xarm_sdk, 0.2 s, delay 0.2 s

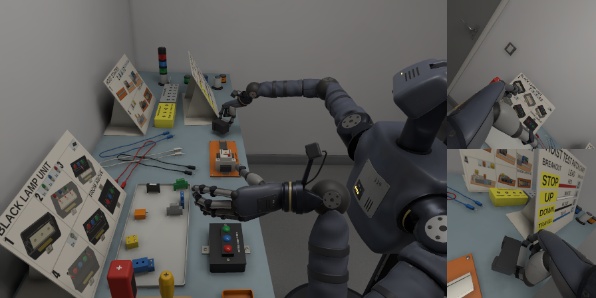R 466 -701 56, 20 18 -96, 63 -78 -1, 22, tips 11 24 123, 18 76 126, 7 45 63, -10 43 56, -22 42 51. L 533 111 348, 63 -76 -17, -76 -64 4, 96, tips 15 12 123, 21 -106 124, 4 -106 125, -13 -107 122, -28 -104 102. Base. Camera 566 624 753, -6 -84 -54, -100 4 5
right.set_servo_cartesian([465.5, -701.2, 55.9, -179.2, -15.7, 38.7])
right.set_gripper_position(192)
right.move_thumb(11.0, 23.8, 123.3)
right.move_index(18.3, 76.4, 125.8)
right.move_middle(6.6, 44.6, 62.7)
right.move_ring(-10.3, 43.0, 55.6)
right.move_little(-21.9, 42.2, 51.1)
left.set_servo_cartesian([532.8, 111.3, 348.5, 166.2, -80.0, -36.3])
left.set_gripper_position(850)
left.move_thumb(15.1, 12.0, 123.1)
left.move_index(21.1, -105.7, 124.2)
left.move_middle(3.9, -106.2, 125.3)
left.move_ring(-12.6, -106.9, 121.5)
left.move_little(-28.1, -104.4, 102.2)
base.move(0.0, 0.0, 0.0)

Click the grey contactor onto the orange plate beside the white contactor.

right.set_servo_cartesian([465.8, -701.4, 51.2, -179.4, -17.7, 38.7])
right.set_gripper_position(55)
right.move_thumb(18.1, 59.8, 108.4)
right.move_index(20.3, 36.4, 110.8)
right.move_middle(6.6, 44.6, 62.6)
right.move_ring(-10.4, 43.3, 55.2)
right.move_little(-21.4, 42.2, 51.2)
left.set_servo_cartesian([532.5, 112.0, 348.5, 166.1, -80.0, -36.2])
